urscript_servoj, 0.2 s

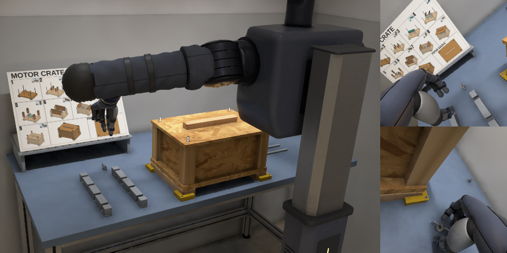R joints 41 41 -60 66 82 -38 -36, 592 -259 19, 0 0 -100, 73 69 0, 20, tips 15 22 125, 15 71 125, 6 44 74, -10 40 66, -22 39 60. L joints 63 75 -81 111 49 -49 50, 520 360 202, 0 0 -100, -100 1 0, 27, tips 15 -26 125, 23 -68 125, 6 -68 126, -10 -40 66, -22 -39 60. Torso joints 776. Base. Camera -809 801 737, 81 -47 -35, -48 -87 4
servoj([0.7141, 0.7099, -1.0499, 1.1476, 1.4233, -0.6646, -0.6337]) # right
rq_move(202) # right
set_thumb([0.015, 0.022, 0.125]) # right
set_index([0.015, 0.071, 0.125]) # right
set_middle([0.006, 0.044, 0.074]) # right
set_ring([-0.010, 0.040, 0.066]) # right
set_little([-0.022, 0.039, 0.060]) # right
servoj([1.1031, 1.3156, -1.4152, 1.9395, 0.8563, -0.8519, 0.8659]) # left
rq_move(183) # left
set_thumb([0.015, -0.026, 0.125]) # left
set_index([0.023, -0.068, 0.125]) # left
set_middle([0.006, -0.068, 0.126]) # left
set_ring([-0.010, -0.040, 0.066]) # left
set_little([-0.022, -0.039, 0.060]) # left
set_torso([0.776])
set_base([0.000, 0.000, 0.0000])

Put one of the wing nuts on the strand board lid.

servoj([0.7094, 0.7020, -1.0480, 1.1330, 1.4272, -0.6574, -0.6480]) # right
set_thumb([0.016, 0.022, 0.124]) # right
set_ring([-0.010, 0.040, 0.067]) # right
set_little([-0.021, 0.039, 0.060]) # right
rq_move(182) # left
set_thumb([0.014, -0.026, 0.125]) # left
